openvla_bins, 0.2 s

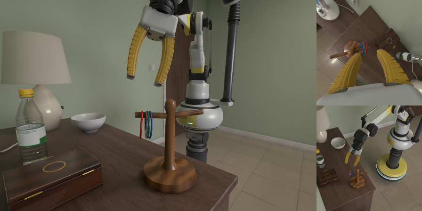R -32 -61 388, -22 97 -10, -95 -23 -21, 50. Camera 253, 1 -98 -18

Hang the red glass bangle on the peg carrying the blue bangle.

130 113 130 128 128 128 124
